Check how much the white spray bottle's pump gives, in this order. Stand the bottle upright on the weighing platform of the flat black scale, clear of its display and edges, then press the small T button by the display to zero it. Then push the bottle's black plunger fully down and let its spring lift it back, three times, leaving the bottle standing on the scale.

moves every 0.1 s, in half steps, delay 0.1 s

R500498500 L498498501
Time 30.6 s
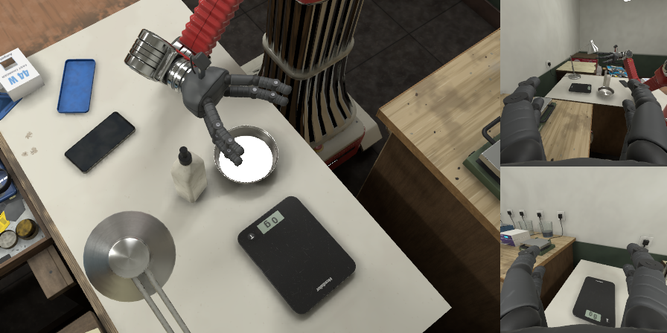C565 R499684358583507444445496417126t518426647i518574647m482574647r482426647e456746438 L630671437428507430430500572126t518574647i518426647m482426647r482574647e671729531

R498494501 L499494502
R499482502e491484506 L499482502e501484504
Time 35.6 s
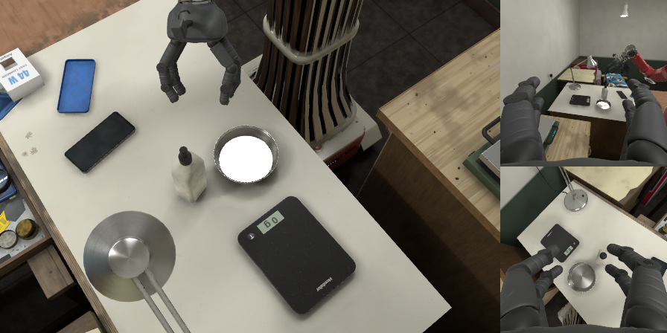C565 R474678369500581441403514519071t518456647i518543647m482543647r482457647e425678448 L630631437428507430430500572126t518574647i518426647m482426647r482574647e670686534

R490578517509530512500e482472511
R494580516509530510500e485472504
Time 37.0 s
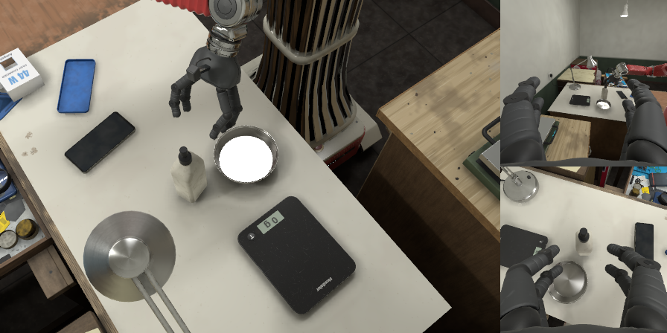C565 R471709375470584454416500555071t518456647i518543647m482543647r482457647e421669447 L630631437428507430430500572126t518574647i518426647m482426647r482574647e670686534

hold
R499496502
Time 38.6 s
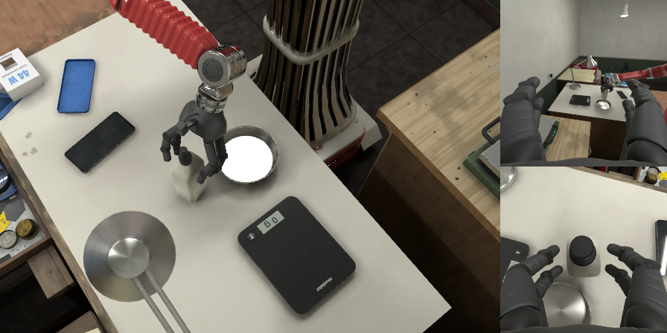C565 R463736363468584455418499557071t518456647i518543647m482543647r482457647e423671445 L630631437429507430430500572126t518574647i518426647m482426647r482574647e670686534

hold
hold
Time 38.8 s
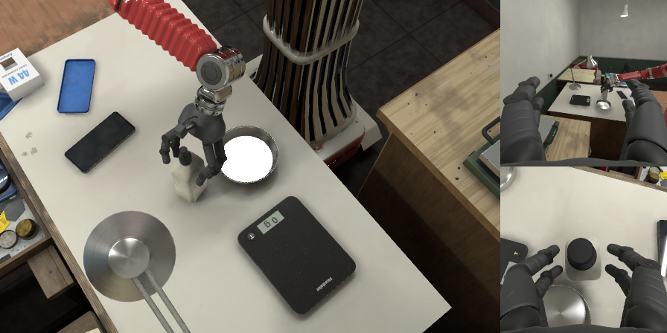C565 R463737363468584455418500557071t518456647i518543647m482543647r482457647e423671445 L630631437428507430430500572126t518574647i518426647m482426647r482574647e670686534

Ri500499500m500499500r500501500
Rt500504500i500496500m500496500r500504500
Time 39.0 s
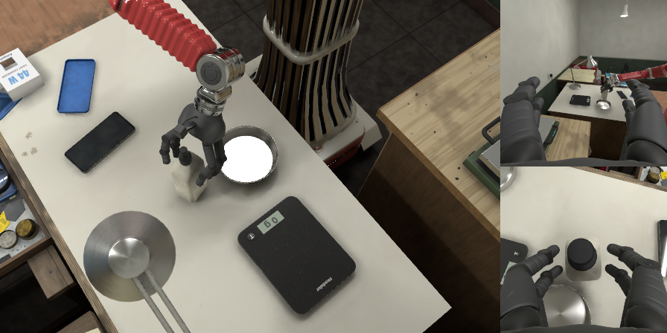C565 R463737363469584455418500557071t518456647i518543647m482543647r482457647e423672445 L630631437428507430430500572126t518574647i518426647m482426647r482574647e670686534

Ri500495500m500495500r500505500
Rt500505500i500495500m500495500r500505500
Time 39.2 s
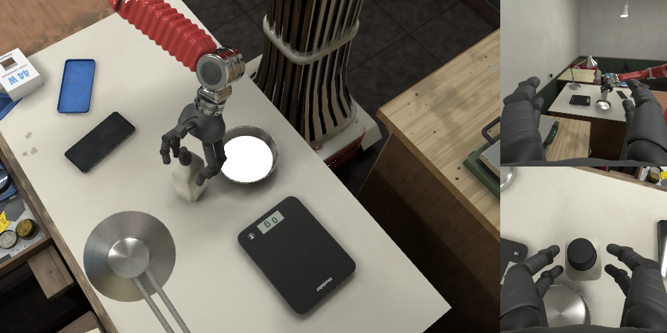C565 R463737363469584455418500557070t518457647i518543647m482543647r482457647e423672445 L630631437428507430430500572126t518574647i518426647m482426647r482574647e670686534

Rt500505500i500495500m500495500r500505500
Rt500505500i500495500m500495500r500505500
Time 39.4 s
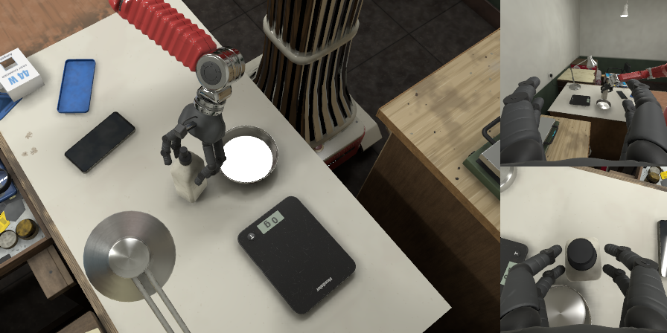C565 R463737363469584455418500557062t518461647i518539647m482539647r482461647e423672445 L630631437428507430430500572126t518574647i518426647m482426647r482574647e670686534

Rt500505500i500495500m500495500r500505500
Rt500505500i500495500m500495500r500505500
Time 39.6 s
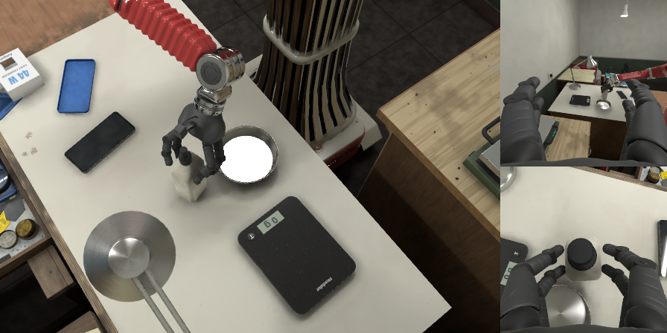C565 R463737363469584455418500557058t518463647i518537647m482537647r482463647e423672445 L630631437428507430430500572126t518574647i518426647m482426647r482574647e670686534

Rt500506500i500495500m500495500r500505500
Rt500506500i500495500m500495500r500505500
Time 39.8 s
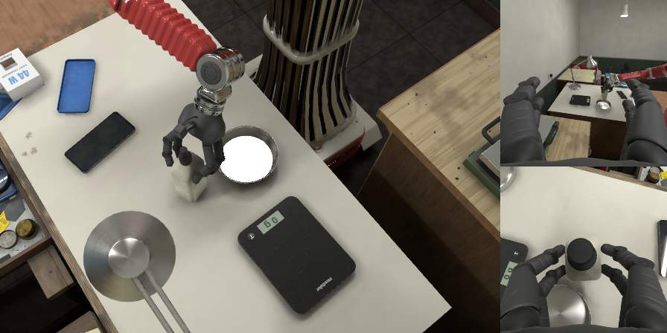C565 R463737363469584455418500557051t518467647i518533647m482533647r482467647e423672445 L630631437428507430430500572126t518574647i518426647m482426647r482574647e670686534

Rt500501500i500495500m500495500r500505500
Ri500499500m500499500r500506500
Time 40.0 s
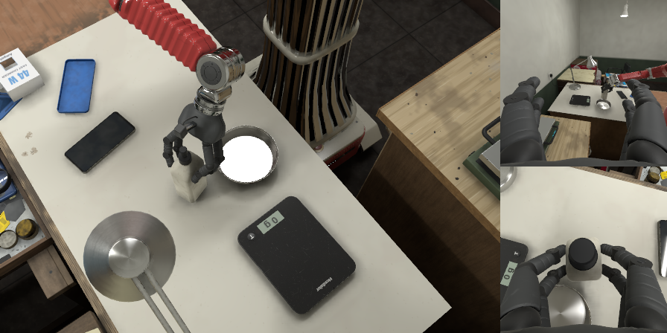C565 R463737363469584455418500557046t518469647i518531647m482532647r482469647e423672445 L630631437428507430430500572126t518574647i518426647m482426647r482574647e670686534

Rt500508498i500491498m500491498r500509498
Rt500517495i500480494m500480494r500520494
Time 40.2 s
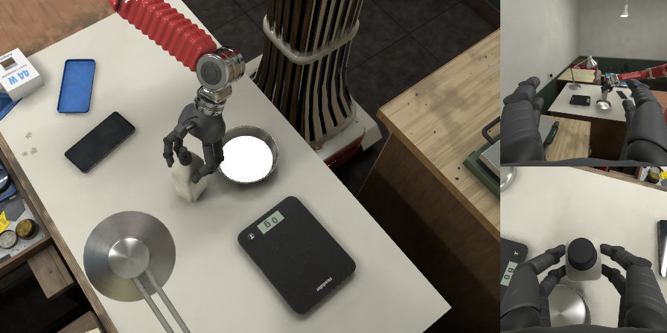C565 R463737363469584455418500557047t518468647i518531647m482531647r482469647e423672445 L630631437428507430430500572126t518574647i518426647m482426647r482574647e670686534

Rt500524492i500469489m500469489r500530489
R500486500i500469489m500469489r500530489
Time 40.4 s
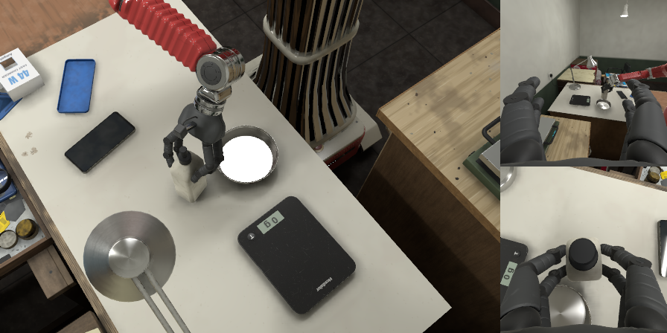C565 R463737363469584455418500557043t518471647i518530647m482530647r482471647e423672445 L630631437428507430430500572126t518574647i518426647m482426647r482574647e670686534

R500468500m500469489
R511446493500496500500
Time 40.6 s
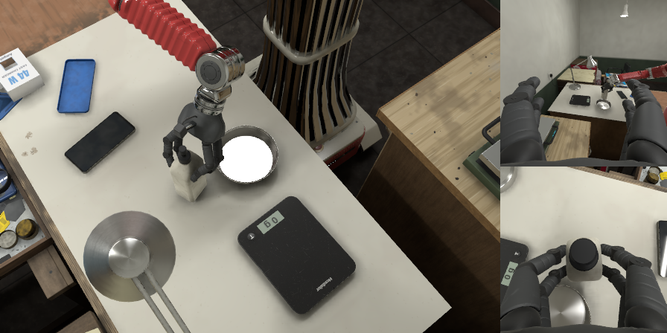C565 R463736363469584455418500557043t518471646i518530646m482530646r482471646e423671445 L630631437428507430430500572126t518574647i518426647m482426647r482574647e670686534

R525432485500490500500
R547442468500480500500e504464455
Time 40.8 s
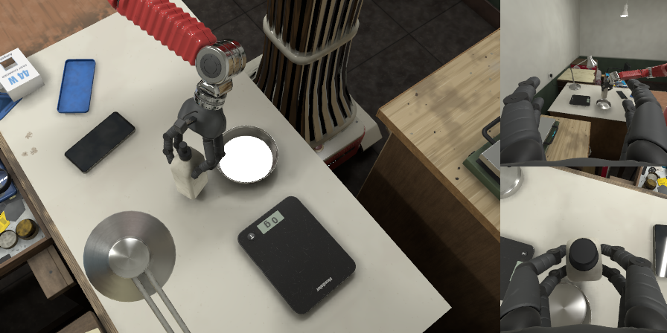C565 R465730362470584455417500555043t518471646i518530646m482530646r482471646e422670444 L630631437428507430430500572126t518574647i518426647m482426647r482574647e670686534

R566462453500472500500
R573478447500468500500
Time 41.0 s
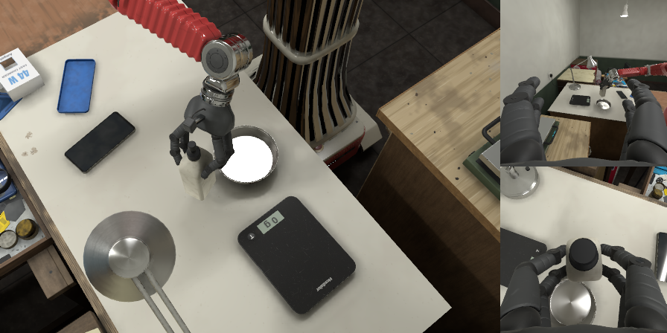C565 R471724358474584452412500548043t518471646i518530646m482530646r482471646e423666440 L630631437428507430430500572126t518574647i518426647m482426647r482574647e670686534

R573488449499470498500
R565494457499472498500
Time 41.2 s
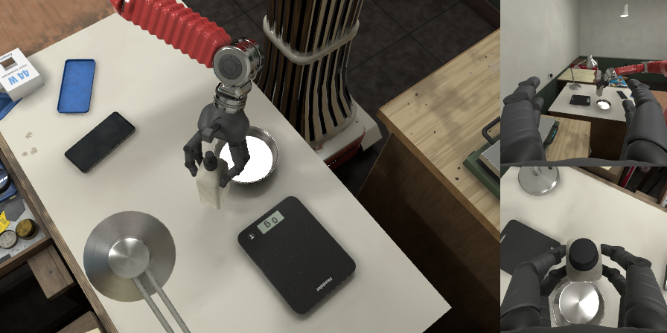C565 R479723352479584450407499537043t518471646i518529646m482530646r482471646e425661431 L630631437429507430430500572126t518574647i518426647m482426647r482574647e670686534

R549496466500478500500
R538496473500482500500
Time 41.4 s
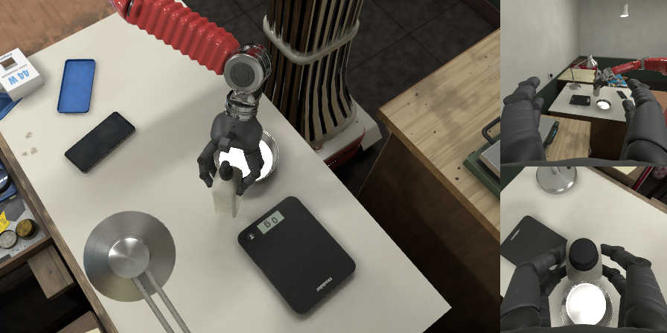C565 R486723347484584448404499528043t518471646i518529646m482530646r482471646e428654424 L630631437429507430430500572126t518574647i518426647m482426647r482574647e670686534

R538496473499482498500
R544498471499480498500
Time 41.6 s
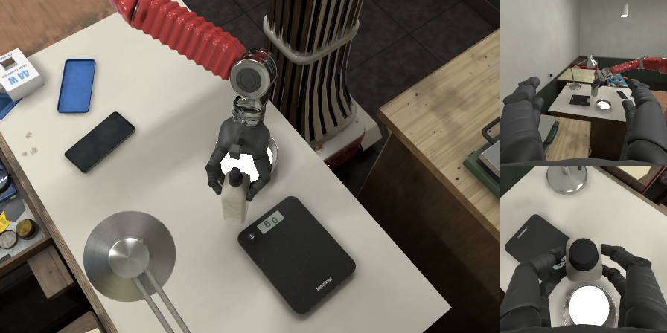C565 R490723344487584447402499522043t518471646i518529646m482530646r482471646e430653420 L630631437429507430430500572126t518574647i518426647m482426647r482574647e670686534

R557496459499476498500
R575496448499468498500
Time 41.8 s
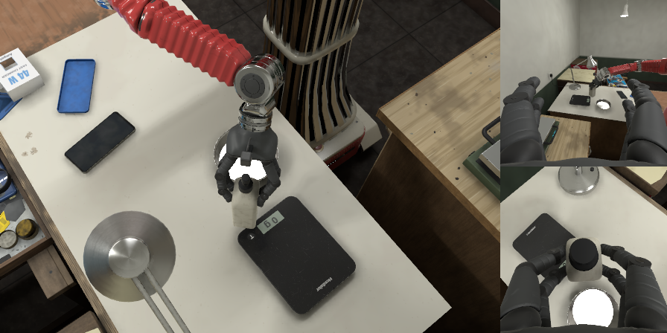C565 R495723341492584447401499514043t518471646i518529646m482530646r482471646e433659420 L630631437429507430430500572126t518574647i518426647m482426647r482574647e670686534

R584496442498464499500
R582498442498464501500
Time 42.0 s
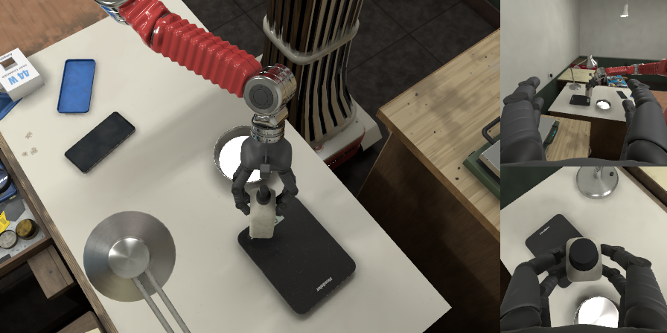C565 R504723334499584446400500501043t518471646i518529646m482530646r482471646e438667417 L630631437429507430430500572126t518574647i518426647m482426647r482574647e670686534

R578504445498466501500
R573512449499468498500
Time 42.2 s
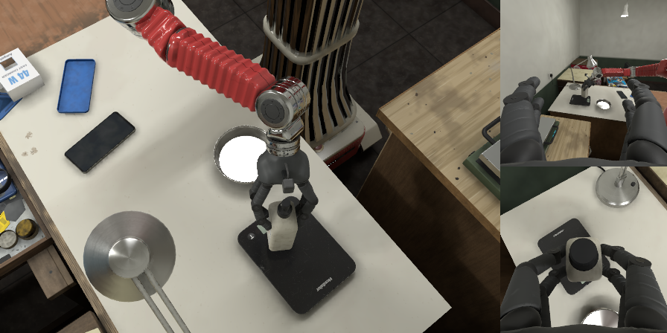C565 R513723328506584446401499488043t518471646i518529646m482530646r482471646e445673414 L630631437429507430430500572126t518574647i518426647m482426647r482574647e670686534

R551524465499478498500
R526530482498488499500
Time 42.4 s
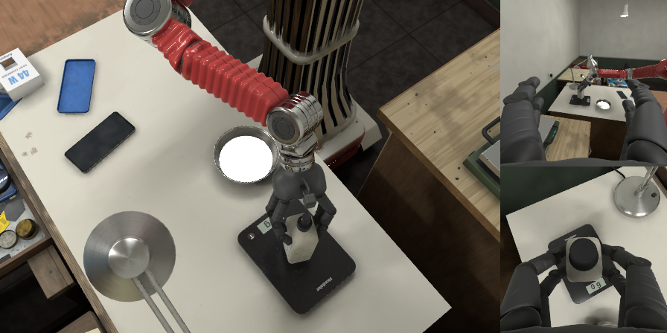C565 R521725323512584447403500478043t518471646i518529646m482530646r482471646e452677410 L630631437429507430430500572126t518574647i518426647m482426647r482574647e670686534

R509524495
R500512500
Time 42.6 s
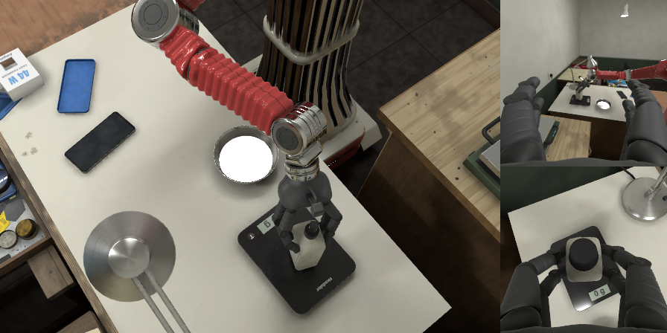C565 R523729321514584447403500474043t518471646i518529646m482530646r482471646e456679410 L630631437429507430430500572126t518574647i518426647m482426647r482574647e670686534

R498502501500500500500
R499498502
